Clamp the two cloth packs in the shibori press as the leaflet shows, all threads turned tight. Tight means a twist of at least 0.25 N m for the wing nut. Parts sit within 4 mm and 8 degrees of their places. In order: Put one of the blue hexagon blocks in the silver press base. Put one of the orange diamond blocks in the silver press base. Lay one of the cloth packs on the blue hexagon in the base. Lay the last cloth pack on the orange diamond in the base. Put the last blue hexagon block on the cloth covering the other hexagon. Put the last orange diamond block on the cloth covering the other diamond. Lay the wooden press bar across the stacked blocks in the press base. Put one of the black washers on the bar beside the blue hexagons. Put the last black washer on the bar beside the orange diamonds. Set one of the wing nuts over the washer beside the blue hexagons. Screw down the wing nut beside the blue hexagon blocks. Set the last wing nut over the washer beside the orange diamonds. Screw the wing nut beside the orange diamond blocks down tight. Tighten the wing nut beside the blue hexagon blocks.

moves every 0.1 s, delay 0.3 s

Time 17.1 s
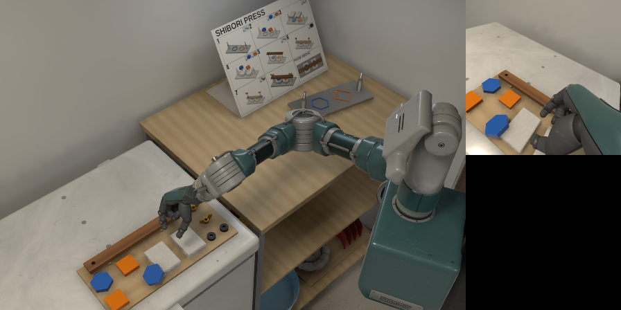C545 R460771449488594469417508555026t515519625i515575626m506544575r490540566l479539560e539740508

R489512482505496494500
hold
R500500499
hold
hold
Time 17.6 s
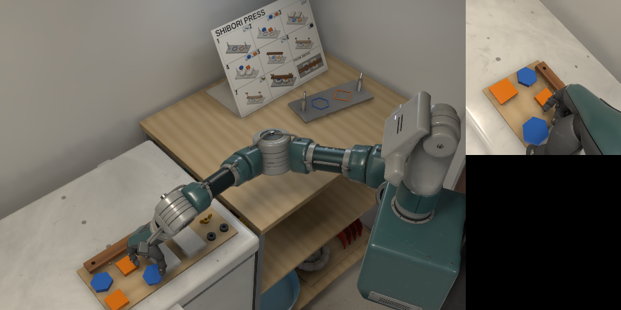C545 R450780433511598483413518546041t515509625i515585625m506544575r490540566l479539560e526737490

R502505500500500501500
R504511502500499502500
R505515503
R504515502
R503512501
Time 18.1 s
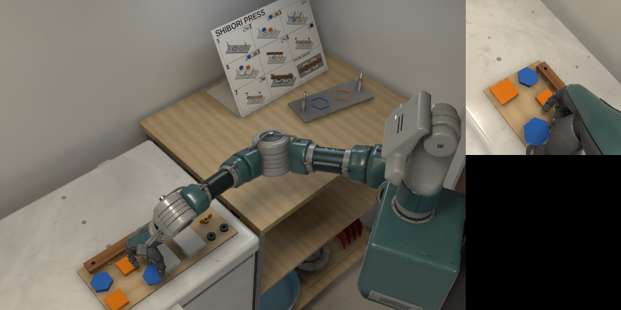C545 R450781434509598483413516546041t515509625i515585625m506544575r490540566l479539560e527739491

R502508500501500500500
R501505500
R501502499
hold
hold
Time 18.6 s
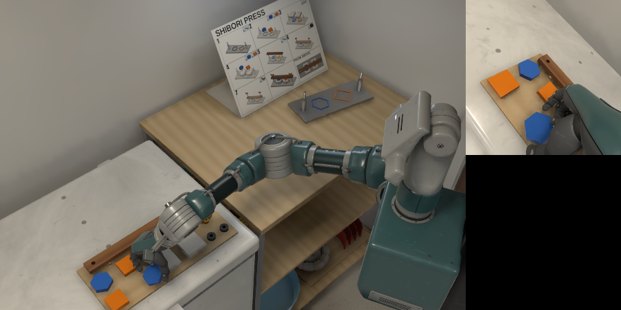C545 R452788435508598483412515546041t515509625i515585625m506544575r490540566l479539560e528742492

Rt500502500i500499500
Rt500506500i500495500
hold
Ri500495500
Rt500503500i500495500
Rt500503500i500495500
